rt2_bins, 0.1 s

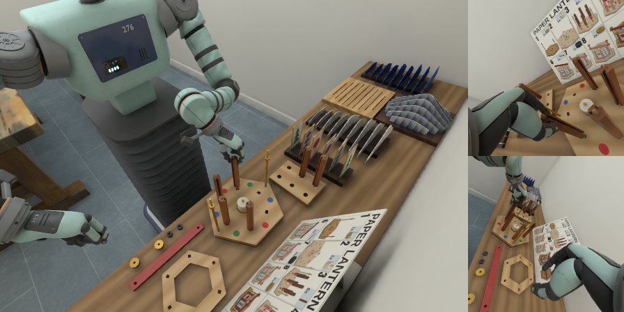R 460 -318 290, 0 0 -100, 64 77 0, 16, tips 13 20 104, 13 60 105, 5 36 62. L 437 62 172, 2 1 -100, -85 -52 -2, 6, tips 13 -27 104, 13 -54 105, 5 -38 53. Base. Camera 785 -234 689, -51 44 -74, 70 71 -7

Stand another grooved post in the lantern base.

0 128 128 128 128 128 128 205 128 128 128 128 128 128 128 128 128 128 128 126 128 128 128 255 128 128 128 128 128 128 128 128 128 128 128 128
